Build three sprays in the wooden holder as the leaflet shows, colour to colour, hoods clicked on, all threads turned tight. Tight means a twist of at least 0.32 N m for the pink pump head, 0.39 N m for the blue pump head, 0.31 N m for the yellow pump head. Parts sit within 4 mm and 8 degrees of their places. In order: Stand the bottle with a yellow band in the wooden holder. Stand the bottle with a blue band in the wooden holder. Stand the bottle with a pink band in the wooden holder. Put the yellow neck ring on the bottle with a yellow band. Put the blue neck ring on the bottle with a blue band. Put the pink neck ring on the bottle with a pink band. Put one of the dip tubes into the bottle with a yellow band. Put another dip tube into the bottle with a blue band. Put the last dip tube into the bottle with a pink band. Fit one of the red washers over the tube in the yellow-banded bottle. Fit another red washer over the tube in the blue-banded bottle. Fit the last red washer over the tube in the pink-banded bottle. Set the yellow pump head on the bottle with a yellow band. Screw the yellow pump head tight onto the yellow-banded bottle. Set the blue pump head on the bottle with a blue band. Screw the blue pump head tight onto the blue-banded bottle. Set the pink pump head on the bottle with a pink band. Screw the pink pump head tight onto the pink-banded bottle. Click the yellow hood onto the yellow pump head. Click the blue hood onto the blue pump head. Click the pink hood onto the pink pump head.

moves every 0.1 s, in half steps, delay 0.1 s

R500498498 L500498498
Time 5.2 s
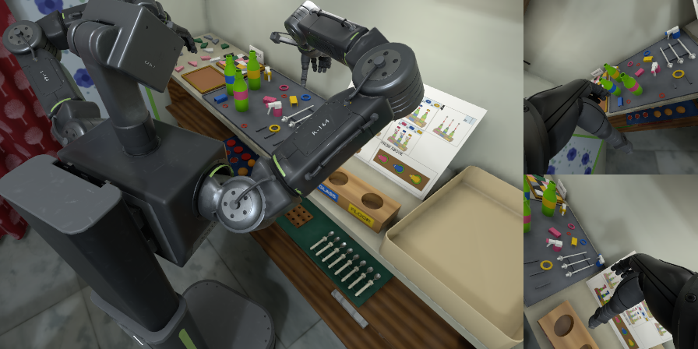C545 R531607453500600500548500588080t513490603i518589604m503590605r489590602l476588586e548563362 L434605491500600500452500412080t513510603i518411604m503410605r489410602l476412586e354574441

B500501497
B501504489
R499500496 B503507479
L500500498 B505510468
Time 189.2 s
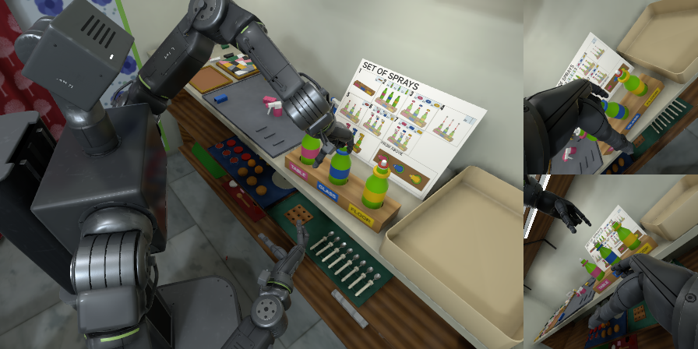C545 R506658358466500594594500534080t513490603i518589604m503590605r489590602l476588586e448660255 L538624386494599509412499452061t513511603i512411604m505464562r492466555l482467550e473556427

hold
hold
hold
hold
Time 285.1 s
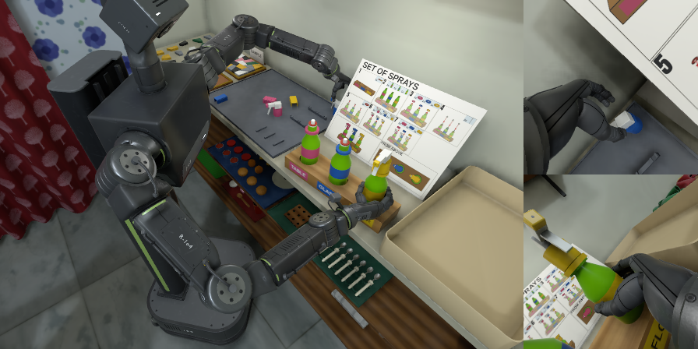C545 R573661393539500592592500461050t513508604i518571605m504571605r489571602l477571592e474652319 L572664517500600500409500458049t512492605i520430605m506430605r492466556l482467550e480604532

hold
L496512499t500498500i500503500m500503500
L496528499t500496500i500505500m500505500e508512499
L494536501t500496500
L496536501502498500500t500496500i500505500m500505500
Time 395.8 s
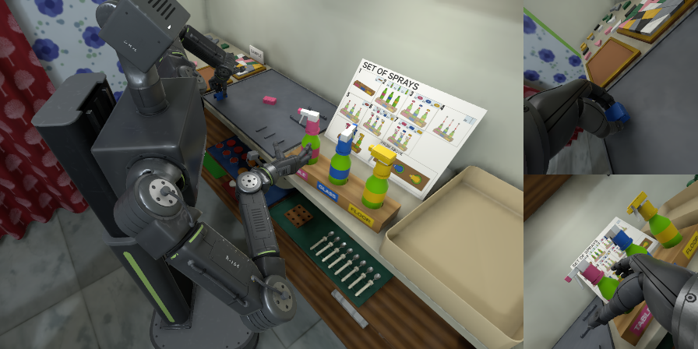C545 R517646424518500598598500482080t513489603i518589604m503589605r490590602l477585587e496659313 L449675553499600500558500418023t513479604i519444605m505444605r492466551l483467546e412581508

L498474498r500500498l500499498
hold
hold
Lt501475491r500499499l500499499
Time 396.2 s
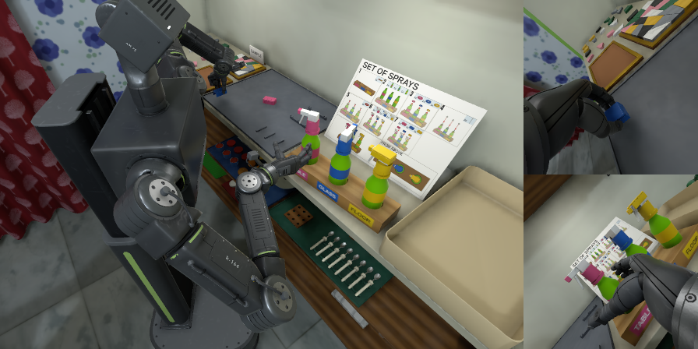C545 R517646424518500598598500482080t513489603i518589604m503589605r490590602l477585587e496659313 L449672553499600500558500418023t513479604i519444605m505444605r492466549l482466544e411580507

hold
hold
Lr499499499l500499499
hold
hold
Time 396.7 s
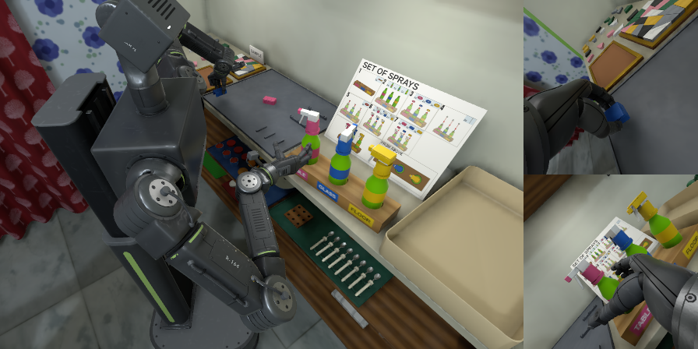C545 R517646424518500598598500482080t513489603i518589604m503589605r490590602l477585587e496659313 L449672553499600500558500418023t512479604i519444605m505444605r491465547l482465543e411580507

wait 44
Lt501475492i500512497r500499499
hold
hold
hold
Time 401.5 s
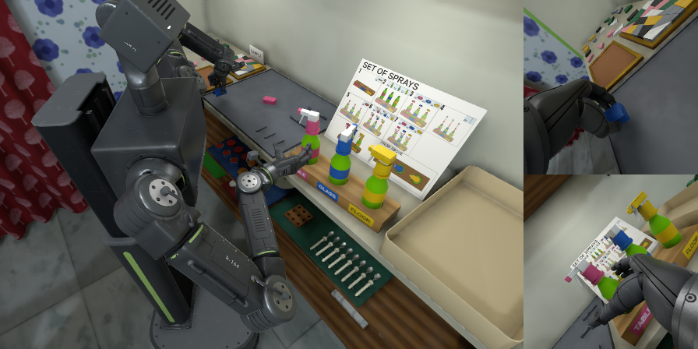C545 R517646424518500598598500482080t513489603i518589604m503589605r490590602l477585587e496659313 L449672553499600500558500418023t511480604i521444605m505444605r491464547l482465542e411580507

hold
hold
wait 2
Lt504474491
hold
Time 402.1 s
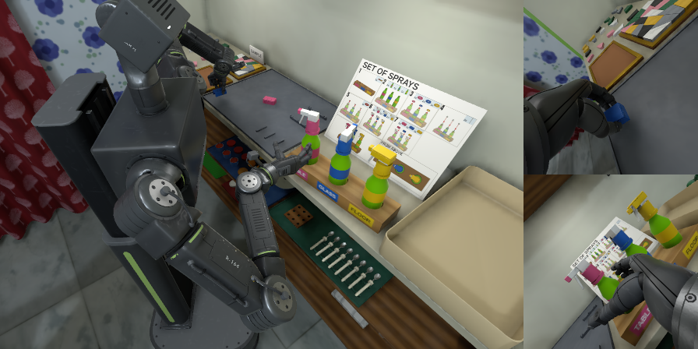C545 R517646424518500598598500482080t513489603i518589604m503589605r490590602l477585587e496659313 L449672553499600500558500418023t511480604i521445605m505444605r491464547l482465542e411580507

hold
hold
L503472495500508500500
L509446493500516500500
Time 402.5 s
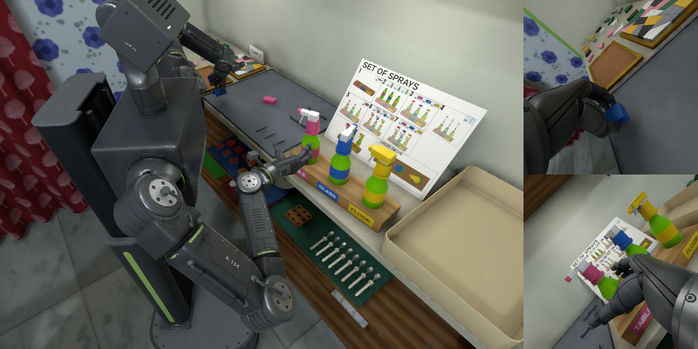C545 R517646424518500598598500482080t513489603i518589604m503589605r490590602l477585587e496659313 L449671553499600500557500418023t511480604i521444605m505444605r491464547l482465542e410579507

L524430486500528500500
L537432478500536500500
L549446475500542500500t505474491
L556460471500544498500
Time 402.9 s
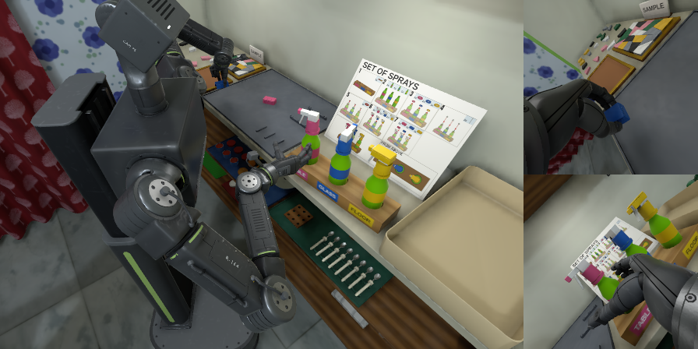C545 R517646424518500598598500482080t513489603i518589604m503589605r490590602l477585587e496659313 L455660550499600500539500408023t511480604i521444605m505444605r491464547l482465542e407574502

L564472468500546498500
L570476465500546498500
L573478463500546500500e505506507
L575480461500546500500
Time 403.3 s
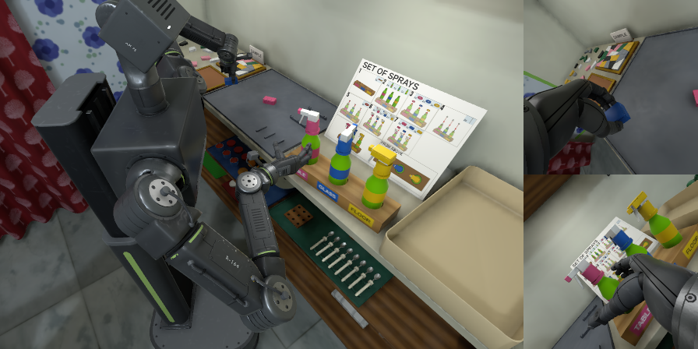C545 R517646424518500598598500482080t513489603i518589604m503589605r490590602l477585587e497659313 L467655545499600500512500401023t513480604i521444605m505444605r491464547l482465542e407573502

L577482460500548498500
L577482460500548498500
L575482461500546498500
L575482459500546498500
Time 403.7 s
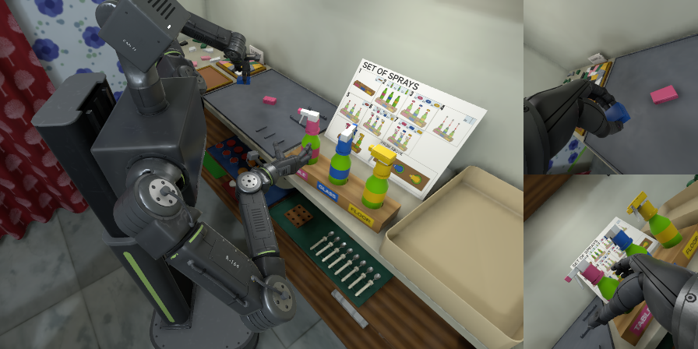C545 R517646424518500598598500482080t513489603i518589604m503589605r490590602l477585587e496659313 L481652538499600500483500401023t513480604i521444605m505444605r491464547l482465542e410575504

L572484457500546498500
L572484455500546498500
L570484453500546500500
L570486451500546500500
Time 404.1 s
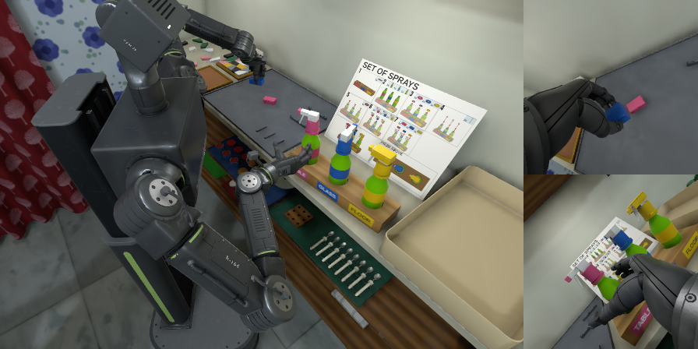C545 R517646424518500598598500482080t513489603i518589604m503589605r490590602l477585587e496659313 L495650531499600500456500410023t513480604i521444605m505444605r491464547l482465542e414576507

L569486449500548500500
L570486443500546498500
L581484431500546498500
L589484418500546498500
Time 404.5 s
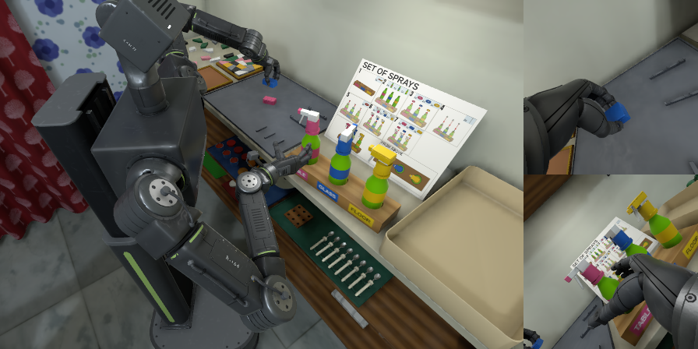C545 R517646424518500598598500482080t513489603i518589604m503589605r490590602l477585587e496659313 L508647521499600501432500426023t513480604i521444605m505444605r491464547l482465542e420580511

L593486407498546498500
L591488402498546498500
L586488396500544498500
L579488391500544500500
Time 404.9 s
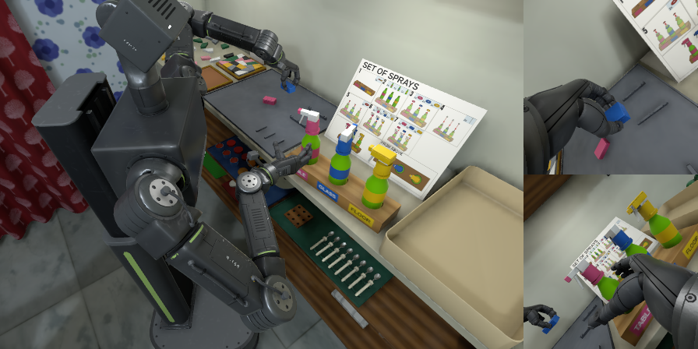C545 R517646424518500598598500482080t513489603i518589604m503589605r490590602l477585587e496659313 L524645504500600500415500448023t513480604i521444605m505444605r491464547l482465542e433590517

L572482388500546500500
L568476385498546498500
L562470384498546498500e610604492
L555464381500546498500e612570481
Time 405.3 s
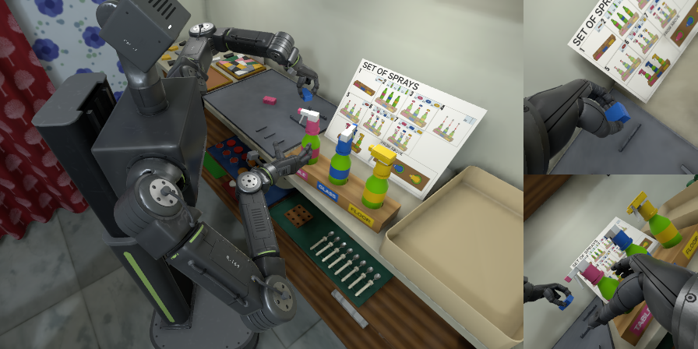C545 R517646424518500598598500482080t513489603i518589604m503589605r490590602l477585587e496659313 L537642485499600500404499474023t513480604i521444605m505444605r491464547l482465542e451609519

L547458378500546498500e606524476
L540450377500546498500e599488473
L530444378500544500500e591468472
L525442379500542500500e590460466
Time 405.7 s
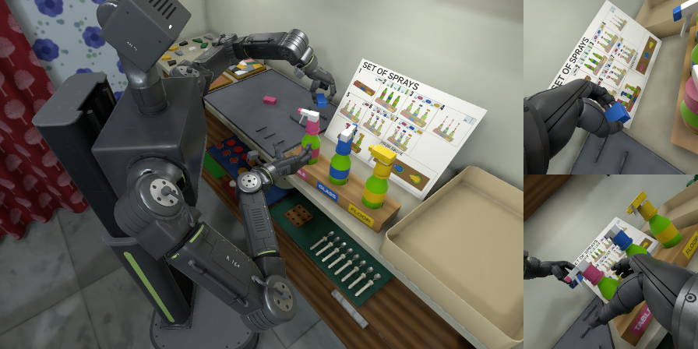C545 R517646424518500598598500482080t513489603i518589604m503589605r490590602l477585587e496658313 L545634463500600501400500502023t513480604i521444605m505444605r491464547l482465542e470611514

Re500502500 L521440380500542500500e585456461
L516438378498542500500i497512496m499512495e582448453
L515436381498542500500e574436451
L515436381498542498500e565428448
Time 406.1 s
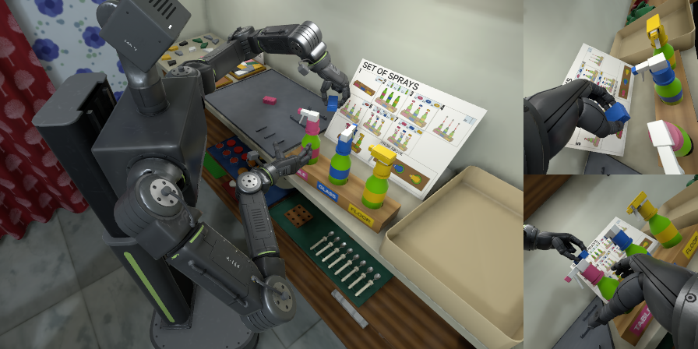C545 R517646424518500598598500482080t513489603i518589604m503589605r490590602l477585587e496659313 L549623442499600501404499527023t513480604i520444605m504444605r491464547l482465542e485602506

L513442383498542498500e555420445
L514454389498544498500e550428442
L512486403498542500500e541456451
L509520422498540500500
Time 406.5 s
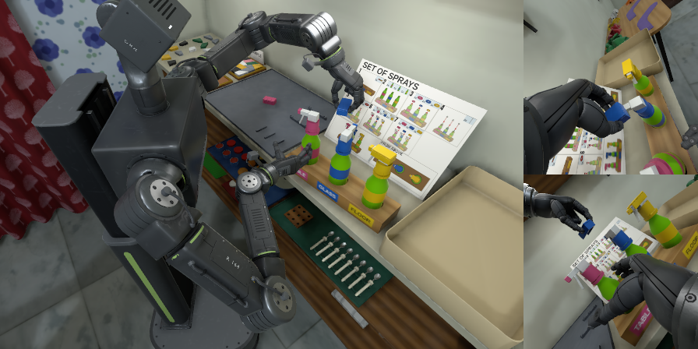C545 R517646424518500598598500482080t513489603i518589604m503589605r490590602l477585587e496659313 L552615422500600501414499552023t513480604i519444605m504444605r491464547l482465542e494589497

L505544451498530498500
L502550475498520498500
L499538492498512498500
hold
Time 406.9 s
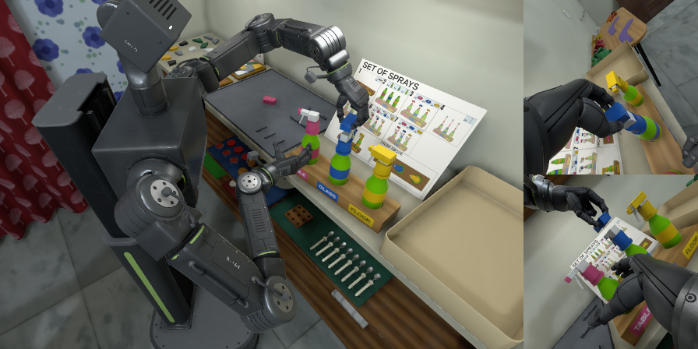C545 R517646424518500598598500482080t513489603i518589604m503589605r490590602l477585587e496659313 L553623416500600501423500564023t513480604i519444605m504444605r491464547l482465542e497592494

hold
hold
Lt502474490m501511496
hold
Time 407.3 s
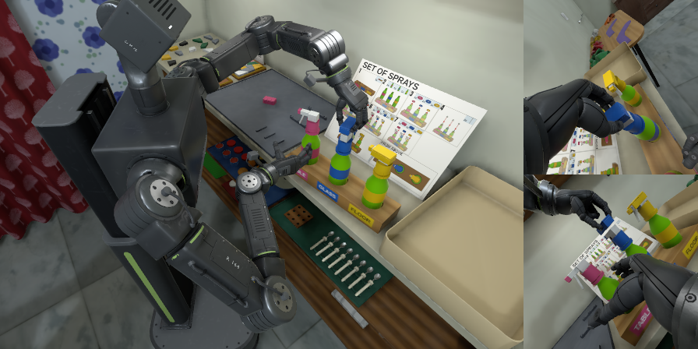C545 R517646424518500598598500482080t513489603i518589604m503589605r490590602l477585587e496659313 L553624416500600500424500565023t513480604i519444605m504444605r491464547l482465542e497593495

hold
hold
L500500498500500502500
L500502498500502502500
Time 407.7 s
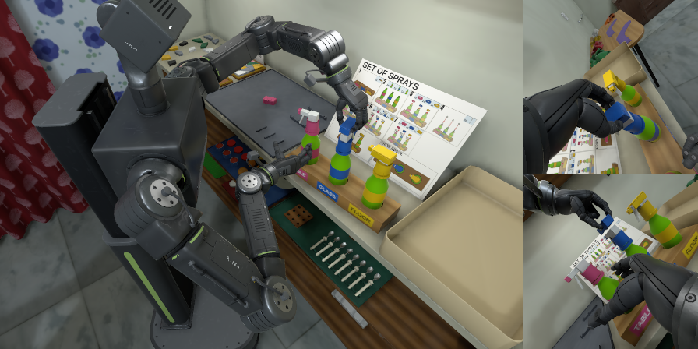C545 R517646424518500598598500482080t513489603i518589604m503589605r490590602l477585587e496659313 L553624416500600500424500565023t513479604i519444605m506444605r491464547l482465542e497593494

L500510498t501475491i499513496m499512495
L500518500
L498524500
L498526498
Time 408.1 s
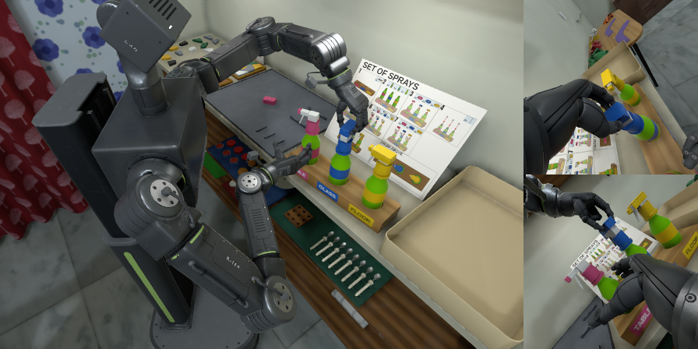C545 R517646424518500598598500482080t513489603i518589604m503589605r490590602l477585587e496659313 L553626416499600500424499565023t512479604i520444605m505444605r491464547l482465542e497594495

L498524498
L498518498
L498514498
L498516498
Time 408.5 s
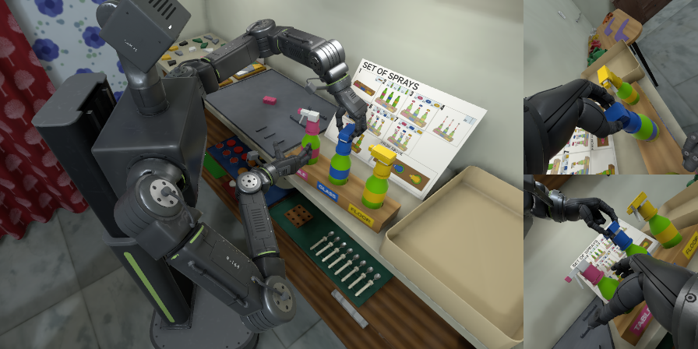C545 R517646424518500598598500482080t513489603i518589604m503589605r490590602l477585587e496659313 L553629416500600500424500565023t512479604i520444605m505444605r491464547l482465542e497596495

L498518500
L500520500
hold
L498516500
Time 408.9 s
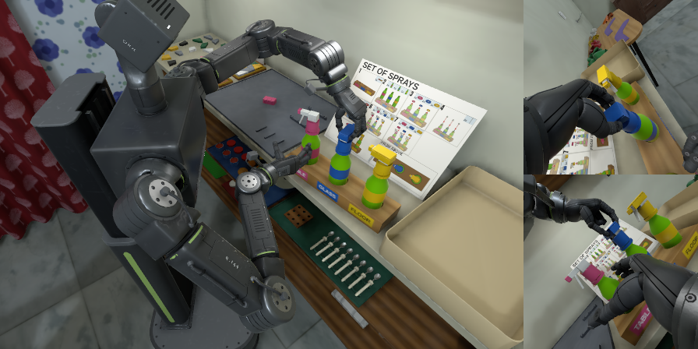C545 R517646424518500598598500482080t513489603i518589604m503589605r490590602l477585587e496659313 L553630416500600500424500565023t512480604i520444605m505444605r491464547l482465542e497596495

L498506500
L498498500
L500490500
L498486498
L496486499t503475491m499513495
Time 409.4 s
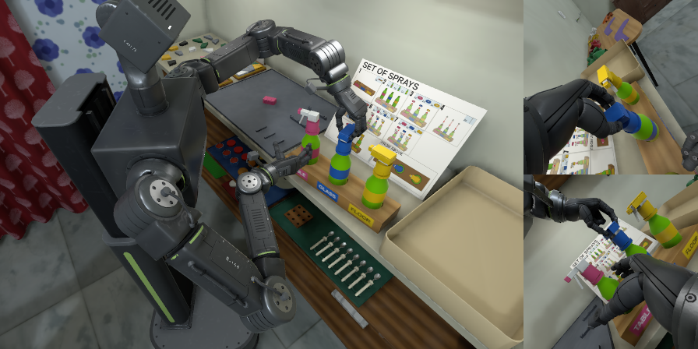C545 R517646424518500598598500482080t513489603i518589604m503589605r490590602l477585587e496659313 L553629416499600500424499565023t512480604i520444605m505444605r491464547l482465542e497596495

hold
hold
hold
hold
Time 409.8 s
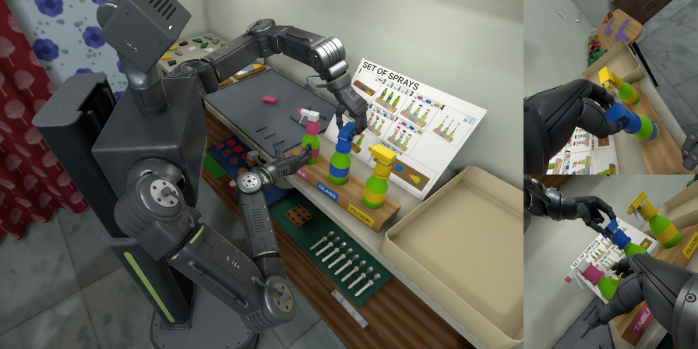C545 R517646424518500598598500482080t513489603i518589604m503589605r490590602l477585587e496659313 L553628416499600500424499565023t512480604i520444605m505444605r491464547l482465542e497595495

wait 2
L498498498
L498498498500494500500
L500500498500474500500
L500502498500452500500e505482491
L500500498500436500500
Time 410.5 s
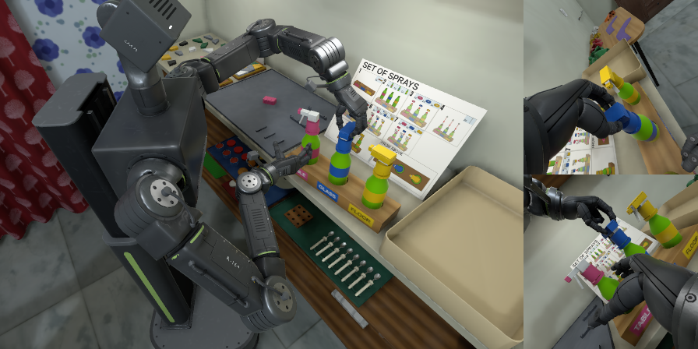C545 R517646424518500598598500482080t513489603i518589604m503589605r490590602l477585587e496659313 L553628416499600500419499558023t512480604i520444605m505444605r491464547l482465542e498594494

L500498498502432498500e508450474
L500498500502430498500e507432467
L500498500502430500500e504414457
L500496500500430500500e502408447
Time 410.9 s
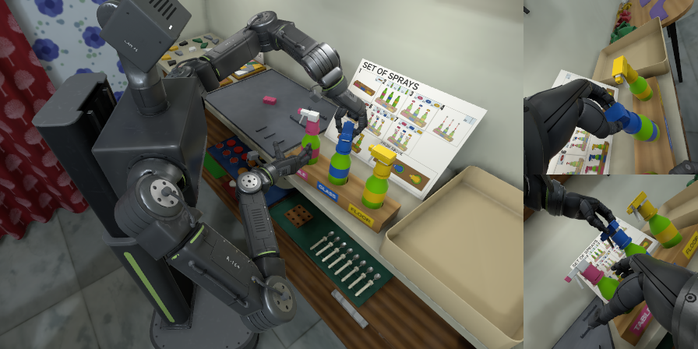C545 R517646424518500598598500482080t513489603i518589604m503589605r490590602l477585587e496659313 L554628416499600500402499520023t512480604i520444605m505444605r491464547l482465542e499584489

L498496500500430500500e500406435
L500496500502430500500e499408425
L500496500502430500500e496410416
L500496500502430500500e492414406
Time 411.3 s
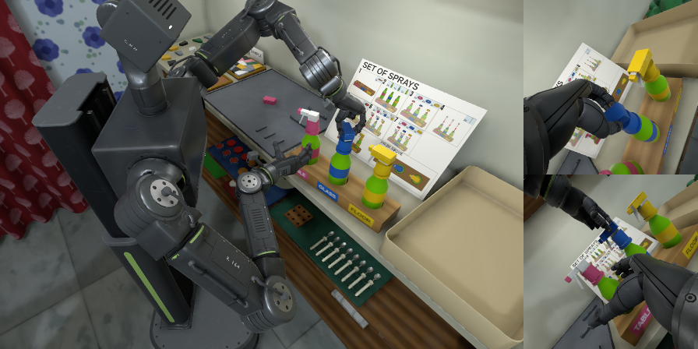C545 R517646424518500598598500482080t513489603i518589604m503589605r490590602l477585587e496659313 L554628416499600500403499478023t512480604i520444605m505444605r491464547l482465542e499567477

L498496500502432498500e490424402
L498496500502440498500e489442413
L498496500502452498500e491460428
L498496500500472500500
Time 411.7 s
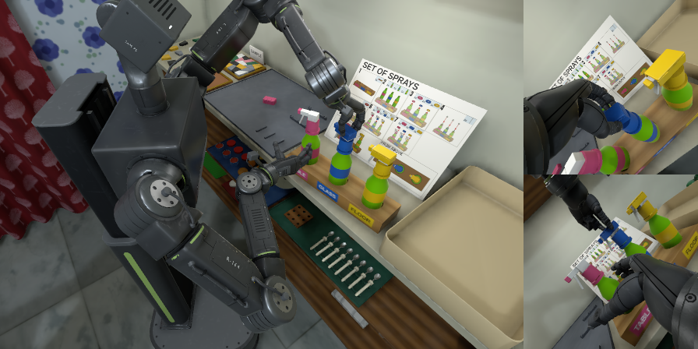C545 R517646424518500598598500482080t513489603i518589604m503589605r490590602l477585587e496659313 L554628416500600500419500442023t512480604i520444605m505444605r491464547l482465542e497556462

hold
hold
hold
hold
